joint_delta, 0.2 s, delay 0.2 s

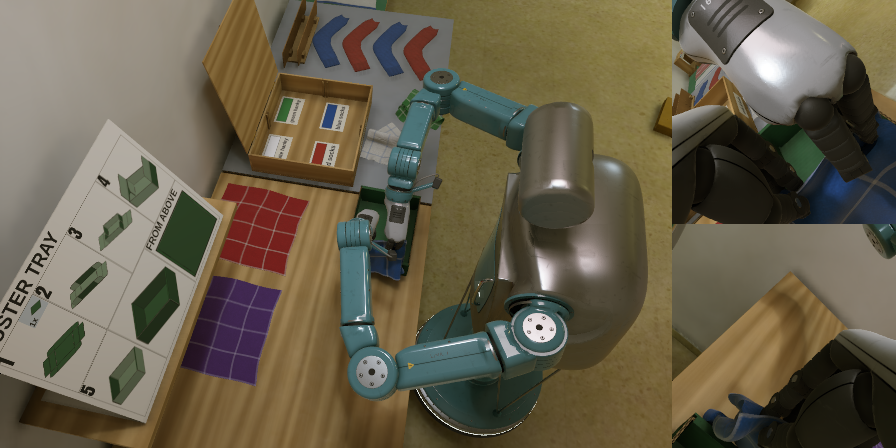R joints 89 35 -82 122 86 -58 -7, 371 -8 153, 0 1 -100, -3 100 1, 0, tips 14 34 125, 22 47 125, 2 49 125. L joints 86 29 -77 105 90 -62 -16, 442 -5 155, 0 -2 -100, -2 100 -2, 0, tips 16 -38 124, 21 -53 126, 5 -52 125. Torso joints 253. Base. Camera 358 618 1256, 13 -50 -85, -97 -25 0

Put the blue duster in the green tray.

R495569492527524512452500t505532486i496481491m503490494 L509443474464478521526500t502472487i499520490m500510495 T499 B500500500
